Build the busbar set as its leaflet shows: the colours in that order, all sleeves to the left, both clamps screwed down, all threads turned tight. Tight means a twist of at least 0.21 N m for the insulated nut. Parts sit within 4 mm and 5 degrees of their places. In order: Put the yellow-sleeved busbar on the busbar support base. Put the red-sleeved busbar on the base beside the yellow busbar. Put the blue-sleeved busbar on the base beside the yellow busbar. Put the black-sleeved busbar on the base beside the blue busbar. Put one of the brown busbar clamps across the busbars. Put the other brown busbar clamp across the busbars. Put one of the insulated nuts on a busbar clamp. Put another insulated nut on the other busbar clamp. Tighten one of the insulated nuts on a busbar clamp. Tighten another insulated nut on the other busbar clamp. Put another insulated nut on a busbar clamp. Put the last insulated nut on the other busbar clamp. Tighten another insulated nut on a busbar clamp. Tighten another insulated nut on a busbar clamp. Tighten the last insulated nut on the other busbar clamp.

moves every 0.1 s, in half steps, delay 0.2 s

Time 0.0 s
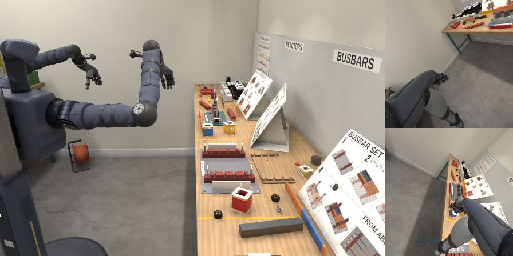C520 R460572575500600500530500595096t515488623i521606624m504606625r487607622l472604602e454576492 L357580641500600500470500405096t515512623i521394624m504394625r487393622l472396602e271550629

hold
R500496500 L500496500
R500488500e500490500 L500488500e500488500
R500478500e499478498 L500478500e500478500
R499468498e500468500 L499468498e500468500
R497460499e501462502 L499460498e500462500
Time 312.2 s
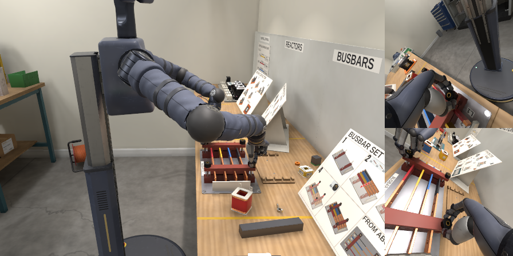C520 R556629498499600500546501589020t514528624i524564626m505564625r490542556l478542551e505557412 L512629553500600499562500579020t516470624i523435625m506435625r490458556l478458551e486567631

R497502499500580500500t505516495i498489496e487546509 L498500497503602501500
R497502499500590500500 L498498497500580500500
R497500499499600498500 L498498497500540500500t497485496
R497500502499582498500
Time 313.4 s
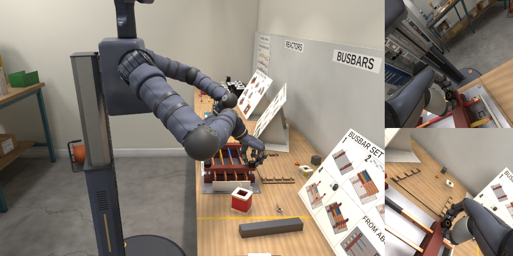C520 R556629497500600500600500509022t515528624i524565626m506564625r489543556l478542551e504572419 L512629553500600500600500509022t516472624i524435625m506435626r490457556l478458551e497564616

R498500501500458500500t500496500i499504500m500504500 L498500501502458499500t499503500i500496500m500496500e482504531
R498500501500432500500t500495500i500506500m500507500r500499502l501498502 L498500501502430499500t499505500i500494500m500495500r500500503l500502504
R498498501501414502500t500497500r500498506l500499503 L498500501500408500500t499504500i500496500r500501504l500501503
R499498498501416502500m500503500r500499504l501498506 L498500501500398500500i500498500r500502507l501502505e441510574
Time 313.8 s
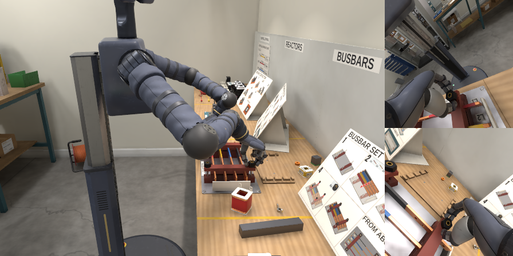C520 R556629498500600499594500533030t515524624i523569626m506568625r489543556l478542551e502567414 L512629552500600500594500533030t516475624i523431625m506431626r490457556l478458551e493565622

R501498497500424500500 L499500503500396500500r500501504l500500503
R502500499500432500500r500500502l500500502 L499500503499398498500r500499503l500500503
R502500499502436499500l500500502 L498500501499398498500r500500502l500500502e438500559
R502500499502436499500r500500502 L499500498500404500500r500500502
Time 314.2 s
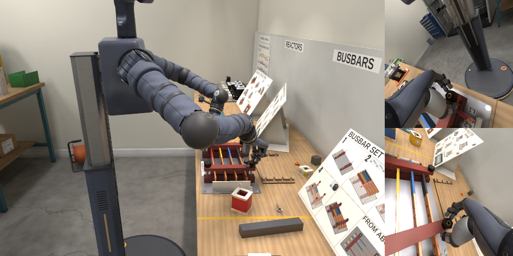C520 R555629498499600499563501577036t515522624i524573626m506573625r490541561l479539557e503559412 L512629553500600501553500585036t515479624i523428625m506428626r490459562l478460556e483567634

R500500500500434500500r500500502 L499500498498412501500e446516531
R498500501501424502500r500500502l501500501 L499500498499418498500r500501501l501500501e442540518
R499498503501416502500r500500502l501500501 L498500501499418498500r500501501
R499498503500410500500 L498500501500414500500r500501501
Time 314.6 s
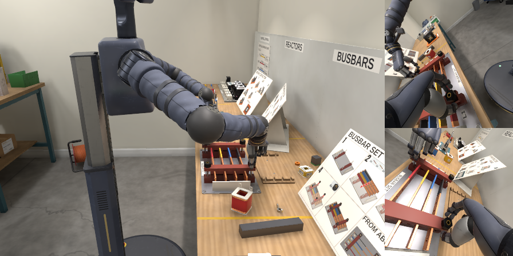C520 R556629497500600499520501598036t515521624i524573626m506573625r490541563l478539558e507558414 L512629553499600500483500599036t515479624i523428625m506428626r490459565l478460558e471568644

R500498500500406500500r500499501 L500500500500408500500l500501501
R500500500500404500500e553508571 L502500499500402500500
R500500500500402500500 L502500499502398499500
R500500500498400501500 L500500500503398501500
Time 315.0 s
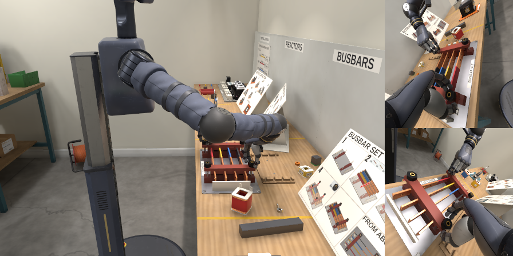C520 R556628498500600500446500584036t515521624i524573626m506573625r490540566l479539559e518562429 L511628553500600499421500561036t515479624i523428625m506428626r490460566l479461559e458584640

R500502500498400501500 L500500500501398502500
R500502500499402498500e538488571 L500500500502424499500
R500502500499402498500 L499502498503464501500
R500500500497428499500 L497502499503488501500
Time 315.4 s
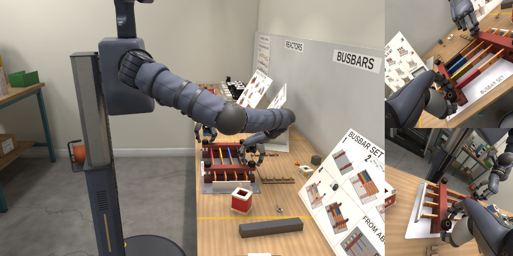C520 R555629498499600501403499525036t515521624i524573626m506573625r490540566l479539559e528561445 L512628553500600498400500491036t515479624i523428625m506428626r490460566l479461560e456600623

R500500500497466499500
hold
R501500497500498500500
hold
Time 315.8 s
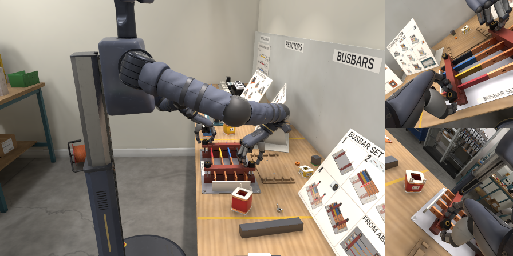C520 R556628498499600500402499482036t515521624i524573626m506573625r490540566l479539559e530560451 L511628553500600499402500481036t515479624i523428625m506428626r490460566l479461560e456601621

hold
R498500501499494498500t500501501i500497500m500498500 L500500500500488500500t500499500m501502499
R499500498499488498500t500504501i500493500m500495500 L500500500500478500500t500495500i500504500m501506499
R499500498t500505500m500495500 Lm500505500
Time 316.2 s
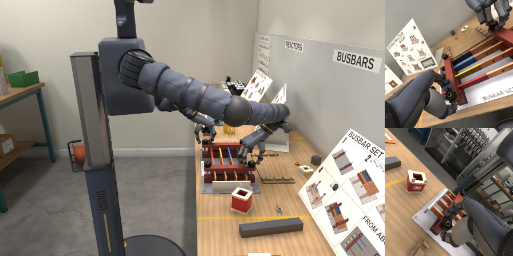C520 R556629498499600500402499481036t515521624i524573626m506573625r490540566l479539559e530560451 L511629553500600500402500480036t515479624i523428625m506428626r490460566l479461560e457602620

Rt500506500i500493500m500495500 L501500497500496500500t500496500i500504500m500504500
Rt500506500i500493500m500495500 Lt500496500i500504500m500499500
Rt500501500i500493500m500495500
Rt500503499i499496499m500499500 Lt500496500i500504500
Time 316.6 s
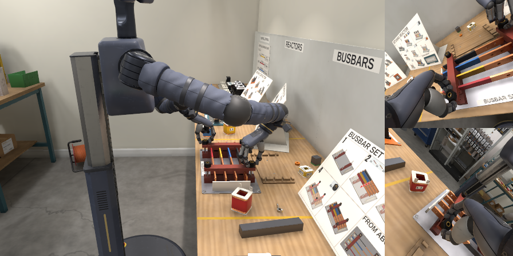C520 R556629497500600500403500476025t515526625i524565626m506567625r490540566l479539559e530560451 L512629552500600500404500471026t515474624i523432625m506433625r490460566l479461560e457603617

R500502500500502500500t501510497i499494497m500497498r500500499l500500499 L498500501500504500500i500501500m500503500
R503502501500522500500t501517495i498492497m500495497r500500497l500500497 L500500500500522500500t501491498i499504499m500506499r500499498l500499498e503484527
R501500502500546500500t502520494i498490497m500493497 L500500500500546500500t501485495i499508497m499509497r500500497l501500497
R500500500500570500500m500492497r500500497l501501497 L501500502500570500500t501485495r500500497l501499497
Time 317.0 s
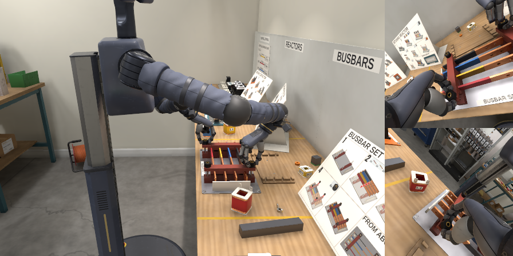C520 R555629497500600499402500479023t515527625i524563626m506565625r490540565l479539559e530561451 L511628552500600500403500474024t515472625i524433626m507432625r490460566l479461560e457601620

R498500501502588499500i498489496r500500497e475506442 L499500503500590500500t500484495i499509498m500508498r500500497l501499497
R500500500502598499500t503518495l501501498 L499500503500598500500t499484495r500500497
R500500500500598500500m499492497r500501497l500500498 L501500502498598501500r500500497l500500498
R500500500500598500500 L501500502498598501500t498485495r500500497l500500498e531416556
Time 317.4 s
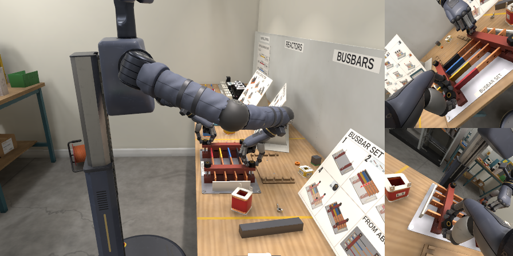C520 R555629498500600500406500535022t514528624i524563626m507565625r490540561l479540555e525562439 L511629552500600501405500531020t517470624i524435625m506434625r490460562l479460556e457589636

R502500499502598499500r500501497l500500498 L501500502498596501500
R502500499502598499500e450484425 L501500502498592501500m500508497r500499498l500499498
R501500497500598500500 L501500502497586499500
R501500497500592500500r500501498l500501499 L503500501498584501500
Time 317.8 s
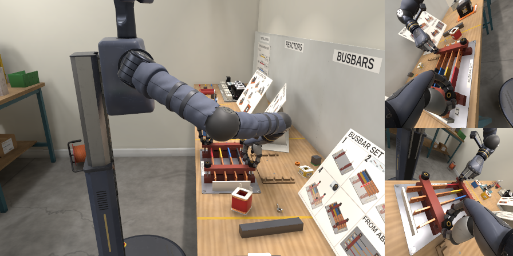C520 R555629498499600500456500590021t514528624i524564626m506565625r490541558l478540553e514561423 L511629553500600501450499587020t516470624i523435625m506435625r490460559l479460553e466572645

R502500496499584498500 L502500499500584500500r499499498l500499499
R501500497499576498500 L502500499500590500500
R501500497499568498500 L502500499500596500500
R501500497500562500500 L502500499500600500500t498485495r500498499
